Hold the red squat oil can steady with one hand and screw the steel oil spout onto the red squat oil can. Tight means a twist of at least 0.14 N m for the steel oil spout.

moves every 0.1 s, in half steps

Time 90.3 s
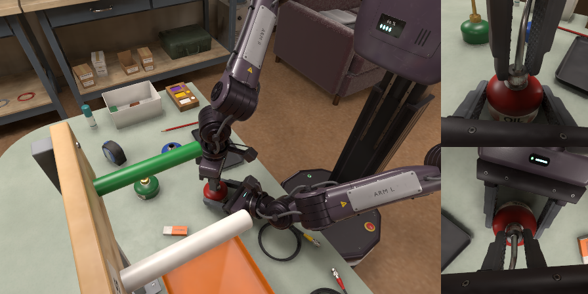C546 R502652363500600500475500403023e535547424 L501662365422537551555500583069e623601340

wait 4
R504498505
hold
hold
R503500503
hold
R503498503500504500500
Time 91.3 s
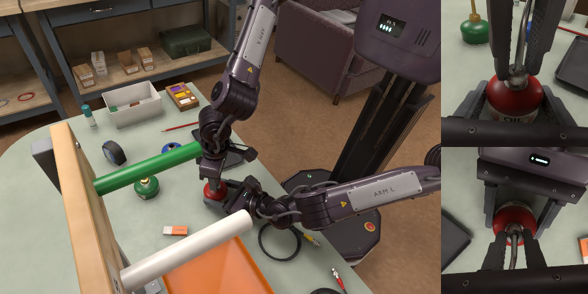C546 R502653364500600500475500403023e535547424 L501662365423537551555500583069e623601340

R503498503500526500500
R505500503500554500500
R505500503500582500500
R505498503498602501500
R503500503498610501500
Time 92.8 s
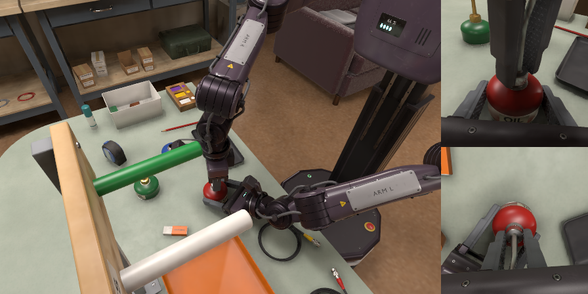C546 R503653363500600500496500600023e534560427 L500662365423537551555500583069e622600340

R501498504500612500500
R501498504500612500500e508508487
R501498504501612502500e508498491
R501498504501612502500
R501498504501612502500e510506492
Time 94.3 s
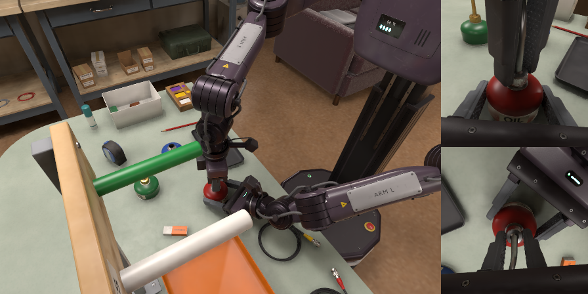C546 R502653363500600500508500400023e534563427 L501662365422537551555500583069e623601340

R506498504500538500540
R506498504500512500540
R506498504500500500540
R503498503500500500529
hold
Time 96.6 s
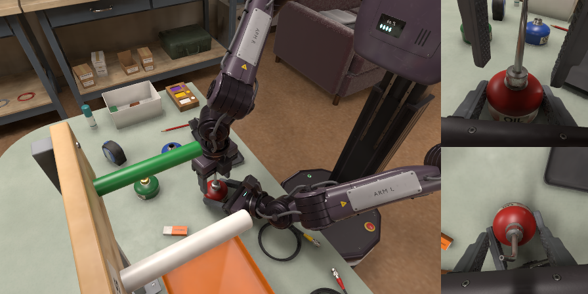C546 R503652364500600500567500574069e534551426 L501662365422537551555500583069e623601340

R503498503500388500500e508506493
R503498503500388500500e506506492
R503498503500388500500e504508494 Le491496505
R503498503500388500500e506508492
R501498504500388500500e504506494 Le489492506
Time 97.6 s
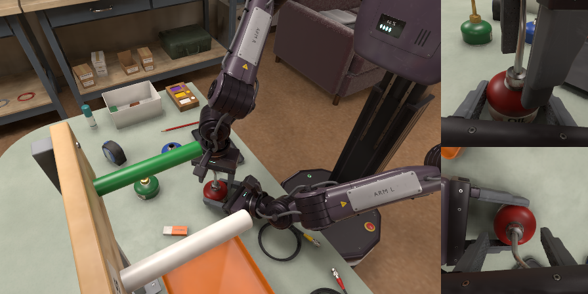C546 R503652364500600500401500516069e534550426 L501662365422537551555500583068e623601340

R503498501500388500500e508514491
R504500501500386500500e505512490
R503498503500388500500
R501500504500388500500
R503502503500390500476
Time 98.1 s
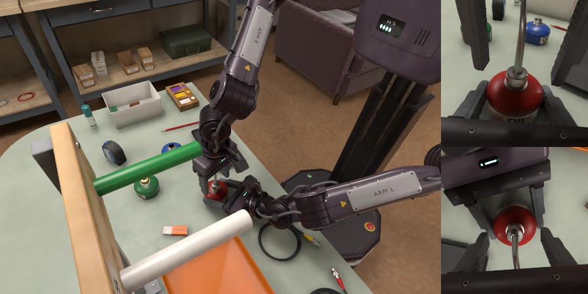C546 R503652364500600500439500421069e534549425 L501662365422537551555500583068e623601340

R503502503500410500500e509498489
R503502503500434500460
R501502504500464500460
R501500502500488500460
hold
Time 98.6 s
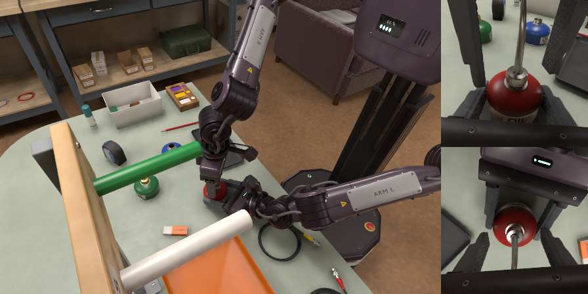C546 R503653364500600500477500403069e535547424 L501662365423537551555500583068e623601340

hold
R503498503
R503498503500500500460
R503498503500500500460
R503498503500500500468
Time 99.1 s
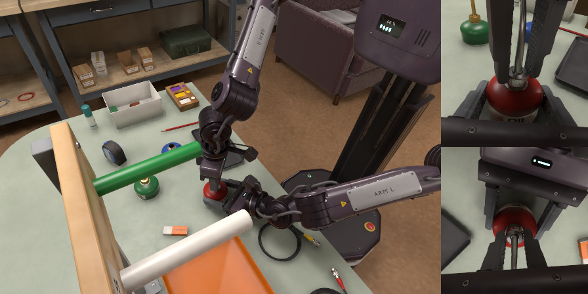C546 R503653364500600500477500403023e535547424 L501662365423537551555500583068e623601340

hold
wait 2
R503498503500526500500
R503498503500556500500
R501498504500584500500
R501498504500604500500
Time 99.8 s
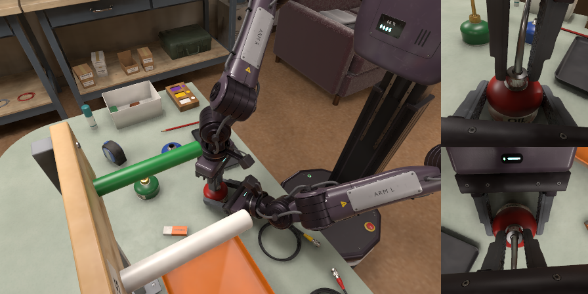C546 R503653363500600500442500419023e534549425 L501662365423537551555500583068e623601340

R504498505500610500500
R504498505500612500500
R503498503500612500500
R503498503500612500500
R503498503500612500500
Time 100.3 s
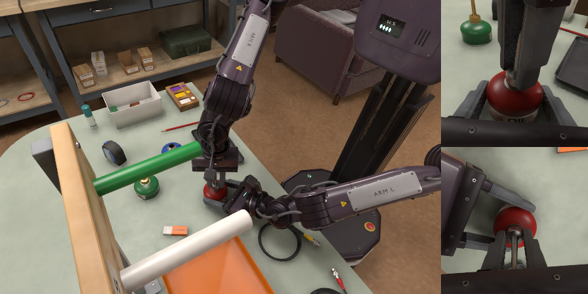C546 R503653363500600500400500501023e534556427 L501662365423537551555500583068e623601340

R504498505500612500500
R504498505500612500500
R504498505500612500500
R504498505500612500500e508510487
R503498503500612500500
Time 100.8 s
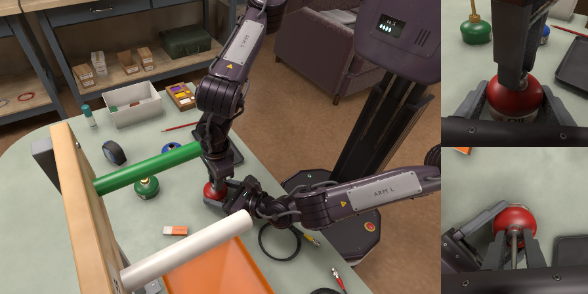C546 R503653364500600500463500593023e534561427 L501662365423537551555500583068e623601340

R503498503500612500500e509502489
R504498505500612500500e505498488
R504498505500614500500
R503498503500614500500e509504489
R504498505500612500500
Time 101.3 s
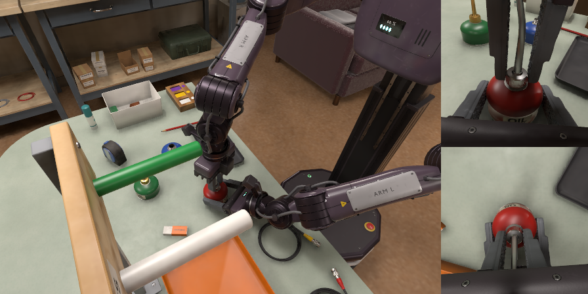C546 R503653363500600500565500576023e534561427 L501662365423537551555500583068e623601340

R504498505500612500500e506502487
R504498505500612500500
R503498503500612500500e509502489
R504498505500614500500
R503498503500612500500e509504489
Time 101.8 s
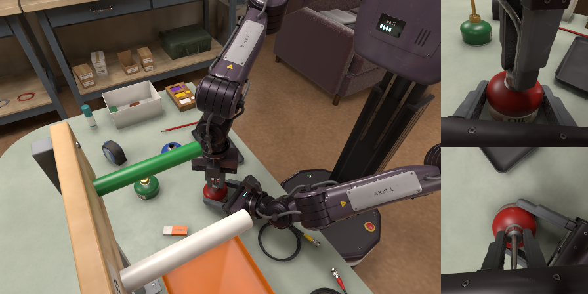C546 R503653363500600500600500490023e534562427 L501662365423537551555500583068e623601340

R504498505500612500500
R503498503500612500500e509502489
R504498505500614500500
R503496503500610500500
R503498503500592500500
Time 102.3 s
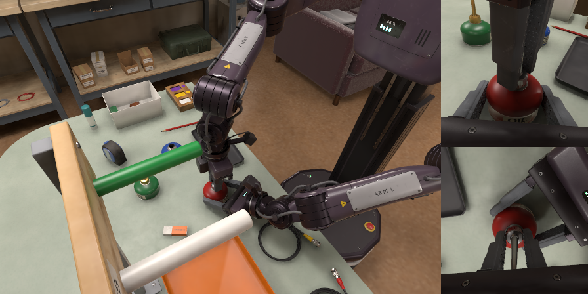C546 R503653363500600500539500408023e534563427 L501662365422537551555500583068e623601340

R504498505500568500540
R504498505500536500540
R504498505500512500540
R504496505500502500540
R506498504500498500534
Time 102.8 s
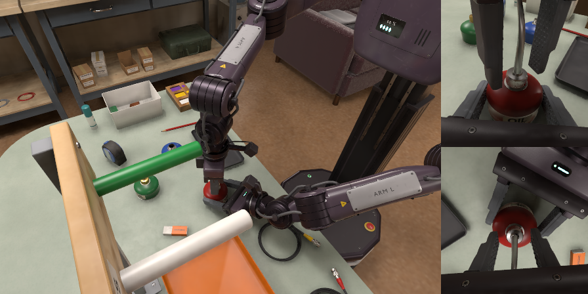C546 R502653364500600500497500400050e535564427 L501662365422537551555500583068e623601340

hold
hold
hold
hold
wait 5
R506494504500474500500e504490492
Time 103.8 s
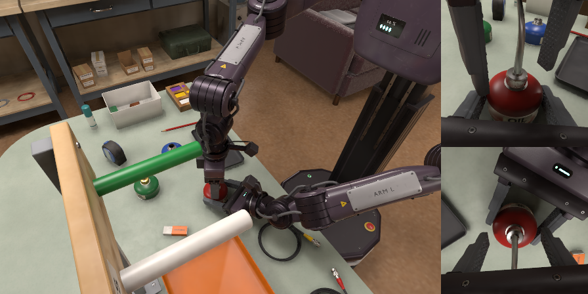C546 R503653364500600500498500400069e535564427 L501662365423537551555500583068e623601340

R506492504500444500500
R503490503498418501500
R503492503500398500500e504476492
R501494504500390500500e506472485
R503496503500388500500
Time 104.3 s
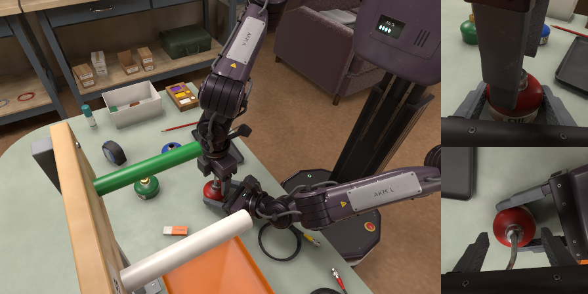C546 R503652364500600500571500429069e533558427 L501662365423537551555500583068e623601340

R504498505500388500500
R504498505500388500500
R503498503500388500500
R503498501501388502500
R503498501500388500500
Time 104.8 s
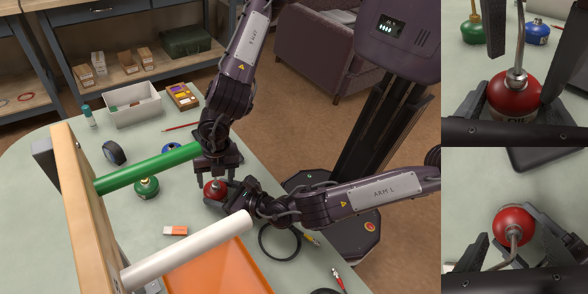C546 R503652364500600500596500529069e534553426 L501662365423537551555500583068e623601340

R503498503500388500500e507494489
R503498503498388501500e503502497
R504498505500388500500e504506494
R502500506500388500500e503508491
R503498501500388500500e508510491
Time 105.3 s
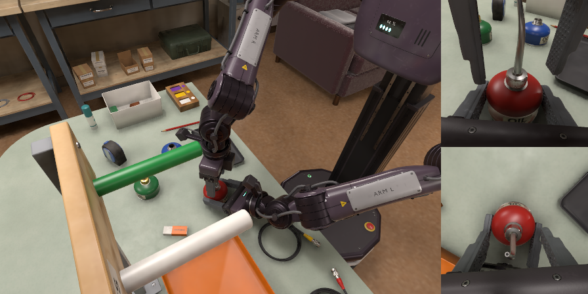C546 R503652364500600500520500598069e534551426 L501662365423537551555500583068e623601340

R503496501500388500500e507506489
R503498503500388500500e505508490
R503498503500388500500
R504500505500388500500e506504494
R503498503498388501500e502512499
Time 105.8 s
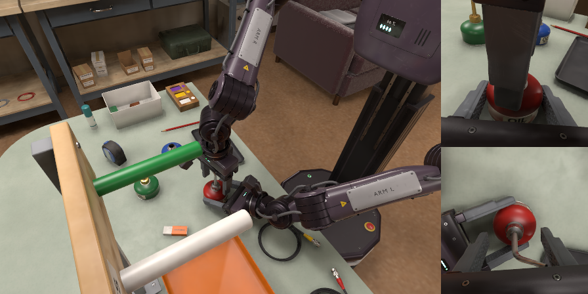C546 R503652364500600500423500564069e534550426 L501662365423537551555500583068e623601340

R501498504500388500500
R501498504500388500500e506510492
R504498501500388500500
R503500503500388500500e506504492
R503496501500386500500e508504491
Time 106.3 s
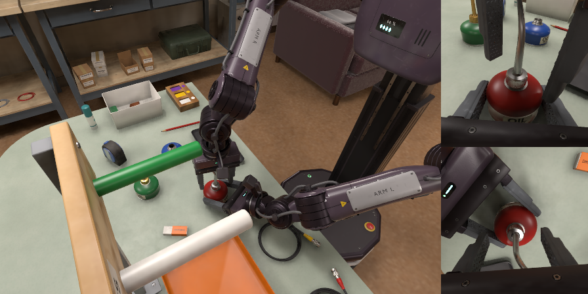C546 R503652363500600500407500463069e534550426 L501662365423537551555500583068e623601340

R502502506500388500500
R503502503500392500476
R503502503500410500500
R503504503500432500460
R503502501500464500460
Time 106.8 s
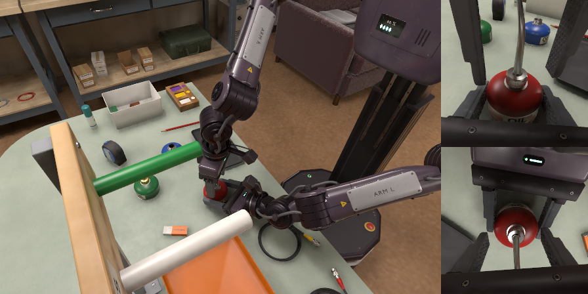C546 R503653364500600500472500404069e535547425 L501662365422537551555500583068e623601340

R503498503500490500460
R501498504500500500460
R501498504500500500460
R503498503500500500466
hold
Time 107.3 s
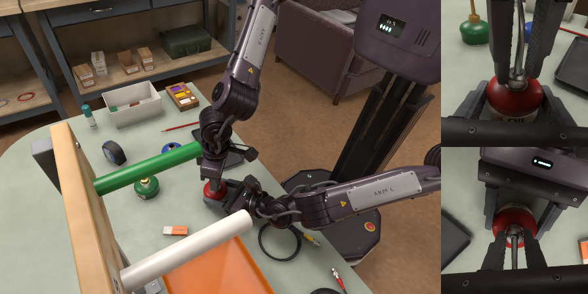C546 R503653364500600500477500403023e535546424 L501662365423537551555500583068e623601340

hold
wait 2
R503498503500526500500
R504500505500556500500
R504500505500582500500
R504498505500600500500
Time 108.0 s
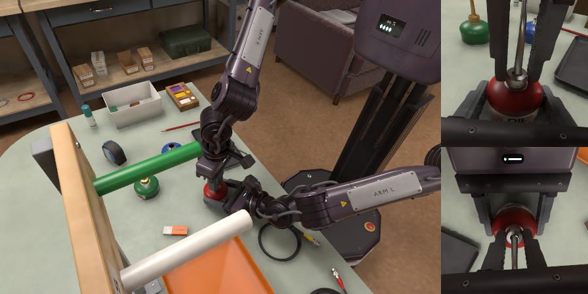C546 R503653364499600500443500418023e534549425 L501662365423537551555500583068e623601340

R504500505500608500500
R504500505499610498500
R504500505499612498500
R504498505500612500500
R504498505500610500500
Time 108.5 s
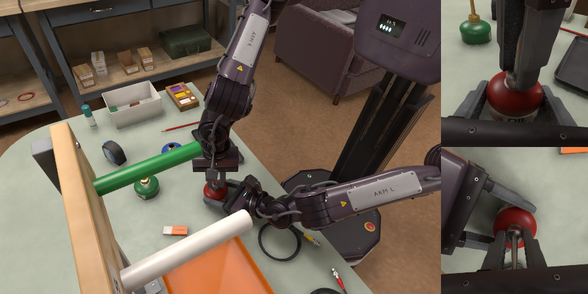C546 R503653364500600500400500508023e533556427 L501662365423537551555500583068e623601340

R504500505500610500500
R504500505500610500500
R504498505500610500500
R504498505500610500500
R504498505500610500500e509510489
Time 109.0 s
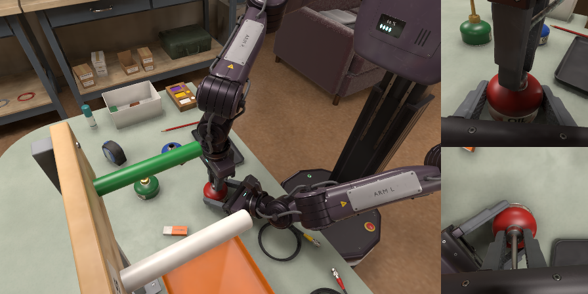C546 R503653364499600500458500591023e533561428 L501662365423537551555500583068e623601340

R506500504499610498500e508500485
R506498504500610500500
R506498504500610500500e506504487
R504498505499610498500
R504498505500610500500e508506487
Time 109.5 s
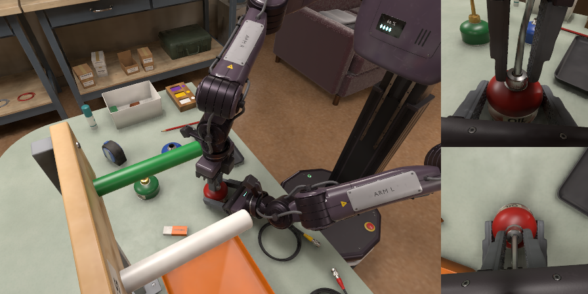C546 R503653364500600500558500582023e534562427 L501662365423537551555500583068e623601340

R504498505500610500500e507500489
R506498504500610500500e507500489
R504498505500610500500
R504498505500610500500e508504491
R504498505500610500500e507498489
